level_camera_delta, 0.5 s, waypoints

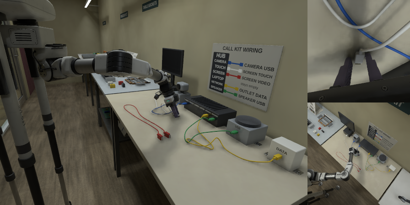R 143 410 938, 40 91 -10, 26 -1 97, 29. Base. Camera 425, 1 34 94, 100 -2 0

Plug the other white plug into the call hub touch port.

R498501500500504501471 B500500500
